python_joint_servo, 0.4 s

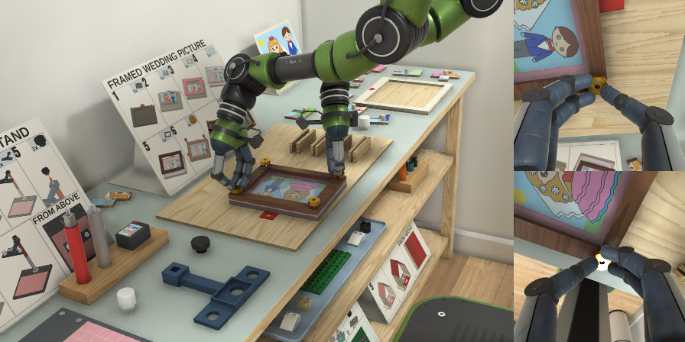R joints -42 5 72 41 -72 92, 341 110 56, 0 0 -100, 48 -88 0, 6, tips 0 -10 141, 12 10 145, -12 17 145. L joints -5 11 66 -41 -75 -86, 523 251 56, 0 0 -100, 20 98 0, 6, tips 0 10 141, 12 -16 145, -12 -11 145. Torso joints 739. Base. Camera -168 1282 684, 47 -77 -44, -87 -49 -8
right.servo_j([-0.740, 0.091, 1.262, 0.717, -1.249, 1.610])
right.gripper.move(0.006)
right.move_thumb(0.000, -0.010, 0.141)
right.move_index(0.012, 0.010, 0.145)
right.move_middle(-0.012, 0.017, 0.145)
left.servo_j([-0.090, 0.183, 1.144, -0.722, -1.311, -1.494])
left.gripper.move(0.006)
left.move_thumb(0.000, 0.010, 0.141)
left.move_index(0.012, -0.016, 0.145)
left.move_middle(-0.012, -0.011, 0.145)
torso.move(0.739)
base.move(0.000, 0.000, 0.000)

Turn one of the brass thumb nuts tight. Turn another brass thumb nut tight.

right.servo_j([-0.757, 0.041, 1.310, 0.692, -1.085, 1.816])
right.gripper.move(0.000)
right.move_thumb(0.000, 0.000, 0.137)
right.move_index(0.012, 0.003, 0.140)
right.move_middle(-0.012, 0.002, 0.140)
left.servo_j([-0.081, 0.132, 1.201, -0.717, -1.164, -1.682])
left.gripper.move(0.000)
left.move_thumb(0.000, -0.005, 0.134)
left.move_index(0.012, 0.000, 0.139)
left.move_middle(-0.012, 0.000, 0.139)
